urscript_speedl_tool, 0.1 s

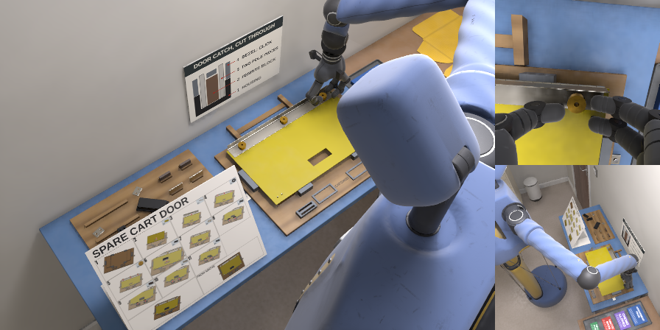R 266 1369 1256, 1 100 0, 78 0 63, 31, tips 0 -28 159, 15 26 160, -15 26 160. Base. Camera 1402, 0 81 58, 100 -1 0

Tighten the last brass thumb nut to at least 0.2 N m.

speedl(in_tool([0.000, 0.000, 0.000, 0.00, 0.00, 0.00]), a=5)
rq_move(214)
set_thumb([0.000, 0.061, 0.000])
set_index([0.000, -0.051, 0.001])
set_middle([0.000, -0.051, 0.001])
set_base([0.000, 0.000, 0.00])
